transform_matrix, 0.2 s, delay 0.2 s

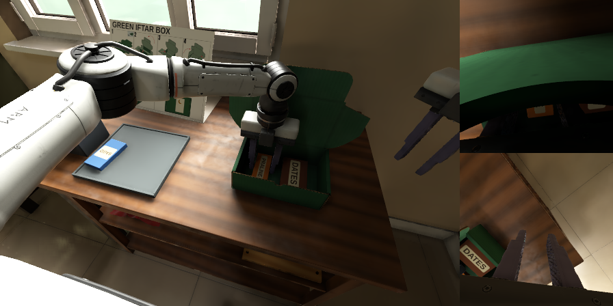R 516 -256 162, 0 0 -100, -72 -70 0, 34. L 532 42 22, 0 0 -100, 1 -100 0, 48. Base. Head 17 47. Camera 146 23 478, 65 20 -73, 29 -96 0
right matrix: 0.697 -0.717 -0.003 0.516 -0.717 -0.697 0.005 -0.256 -0.006 -0.001 -1.000 0.162; gripper: 0.034
left matrix: 1.000 0.006 -0.004 0.532 0.006 -1.000 0.000 0.042 -0.004 0.000 -1.000 0.022; gripper: 0.048
base: 0.000 0.000 0.000
head: 0.294 0.820

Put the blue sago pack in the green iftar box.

right matrix: 0.697 -0.717 -0.003 0.516 -0.717 -0.697 0.005 -0.257 -0.006 -0.001 -1.000 0.162
left matrix: 1.000 0.006 -0.002 0.532 0.006 -1.000 -0.001 0.042 -0.002 0.001 -1.000 0.035; gripper: 0.055
